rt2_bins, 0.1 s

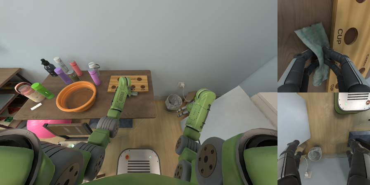R 412 -392 787, 0 0 -100, 1 100 0, 126, tips 18 -74 147, 18 74 147, -18 74 147, -18 -74 147. L 633 100 767, 32 0 -95, 95 3 32, 0, tips 19 2 146, 18 -12 146, -18 -8 147, -18 6 147. Base. Head 0 53. Camera 105 0 1486, 60 0 -80, 0 -100 0

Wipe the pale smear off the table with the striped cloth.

0 128 128 128 128 128 128 0 128 128 128 128 128 128 128 128 128 128 128 128 128 120 128 128 127 128 255 128 128 128 128 128 128 128 128 128 128 128 128 128 128 128 128 128
